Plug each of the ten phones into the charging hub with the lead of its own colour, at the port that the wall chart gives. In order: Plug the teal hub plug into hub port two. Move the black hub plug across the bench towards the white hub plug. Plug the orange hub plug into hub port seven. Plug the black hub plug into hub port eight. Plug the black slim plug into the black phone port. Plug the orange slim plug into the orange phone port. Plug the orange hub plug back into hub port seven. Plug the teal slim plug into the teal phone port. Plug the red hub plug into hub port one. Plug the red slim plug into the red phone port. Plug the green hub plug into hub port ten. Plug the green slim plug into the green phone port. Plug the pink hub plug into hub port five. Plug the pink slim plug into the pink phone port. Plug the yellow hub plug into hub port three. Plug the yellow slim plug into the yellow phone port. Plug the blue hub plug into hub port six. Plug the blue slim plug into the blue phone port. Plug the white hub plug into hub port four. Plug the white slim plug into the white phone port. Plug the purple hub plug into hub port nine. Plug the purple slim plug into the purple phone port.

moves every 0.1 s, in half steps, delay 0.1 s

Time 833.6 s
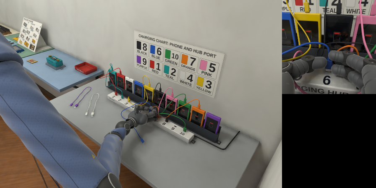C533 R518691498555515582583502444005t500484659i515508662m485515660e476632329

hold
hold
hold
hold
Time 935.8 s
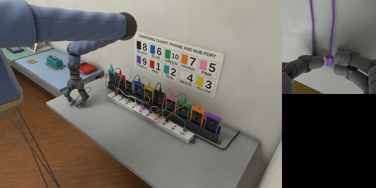C533 R397703529492599490598506479018t500479659i515520660m485520661e483565486

hold
R500502500
R500506500503500499500
R500508500
R497508501503500499500
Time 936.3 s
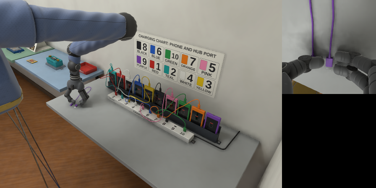C533 R398704529492599490598506479018t500479659i515520660m485520661e484566486

R497508501
R497506501
R498506499
R498506499
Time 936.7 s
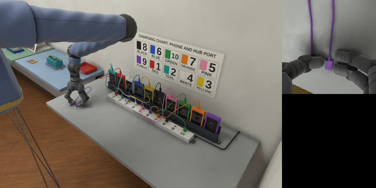C533 R398706529492599491598506479018t500479659i515520660m485520661e483567485

R497498501
hold
hold
R498498499
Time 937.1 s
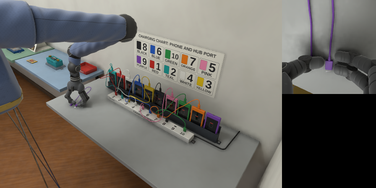C533 R398706529492599492597506479018t500479659i515520660m485520661e483567485

hold
hold
R498500499t500504500i500497500m500496500
Rt500506500i500495500m500494500
Ri500495500
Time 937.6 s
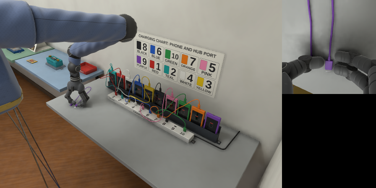C533 R398706529492599492598506479017t500480659i515519660m485519661e484567485

Rt500504500i500495500m500494499
Rt500498500i500495500m500500499
R497500501i500495500
Ri500495500
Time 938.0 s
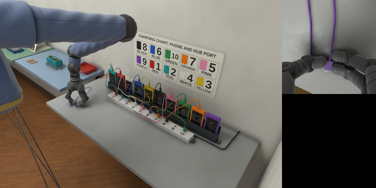C533 R398706529492599491598506479008t500484659i515513660m485516661e483567485

Ri500495500
Ri500495500
Ri500495500
Ri500495500
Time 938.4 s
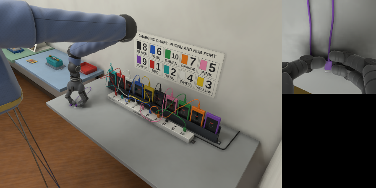C533 R398706529492599492598506479008t500482659i515508660m485516660e483567485

Rt500503499i500499499m500499500
Rt500505498i500498498m500497499
hold
hold
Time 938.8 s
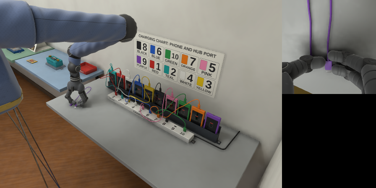C533 R398706529492599492598506479007t500482659i515507660m485516660e483567485

hold
hold
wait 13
R498496499
R498494499
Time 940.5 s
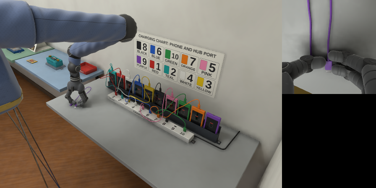C533 R398706529492599491598506479007t500482659i515507660m485516660e483567485

R496494500
R496496500
hold
Rt500505498i500496498m500497499
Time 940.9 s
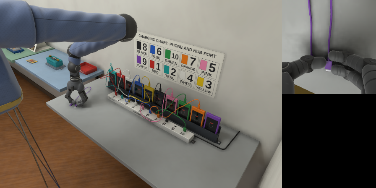C533 R398705529492599491598506479006t500483659i515508661m485515660e484567485

Ri500495498
Rt500506497i500495497m500496498
Ri500494497m500495498
Rt500507497
Rt500507496i500493496m500494497
